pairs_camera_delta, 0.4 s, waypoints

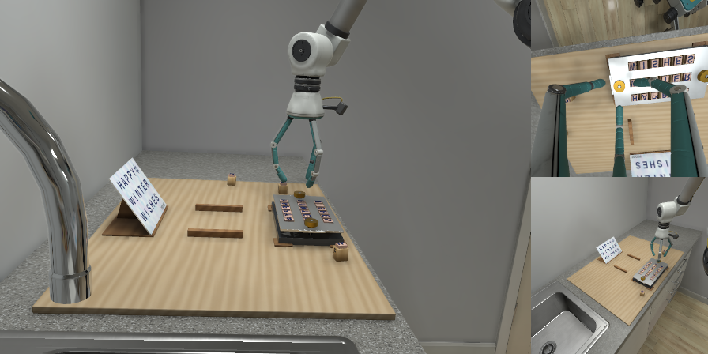R 83 4 1083, -5 97 25, -56 18 -81, 63, tips 0 -38 199, 33 19 199, -33 19 200. Base. Camera 360, 5 -97 -25

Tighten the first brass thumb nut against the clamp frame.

position x=+3 y=-68 z=-18 rotation rx=-0.1 ry=+0.0 rz=+0.0 grip=+3 thumb thumb_x=+0 thumb_y=-1 thumb_z=+0 index index_x=+1 index_y=+1 index_z=+0 middle middle_x=-1 middle_y=+1 middle_z=+0 | base forward=+0 left=+0 turn_left=+0.0
